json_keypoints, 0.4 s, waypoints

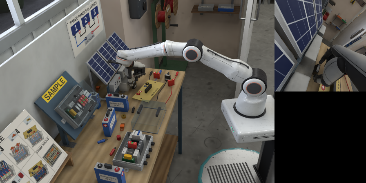R 689 -404 53, 1 1 -100, -47 -88 -1, 31, tips 22 30 177, 21 103 178, 9 62 106, -14 57 94, -30 55 85. Base. Camera 660 1188 1102, 1 -81 -58, -99 5 -9
{"arm": {"points": [688.2, -405.1, 172.8, 701.0, -381.6, 53.1, 677.3, -426.2, 52.5], "thumb": [21.7, 30.4, 176.9], "index": [21.4, 102.5, 178.4], "middle": [8.8, 61.9, 105.6], "ring": [-14.1, 57.1, 94.2], "little": [-30.5, 55.4, 84.8]}, "base": [0.0, 0.0, 0.000]}

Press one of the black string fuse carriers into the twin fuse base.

{"arm": {"points": [688.3, -405.3, 168.6, 698.4, -387.0, 48.9, 680.2, -421.3, 48.4], "thumb": [21.5, 38.5, 176.9], "index": [21.6, 93.0, 178.4], "middle": [8.7, 62.0, 105.3], "ring": [-14.0, 57.1, 94.0], "little": [-29.7, 55.1, 84.3]}, "base": [0.2, 0.4, 0.000]}
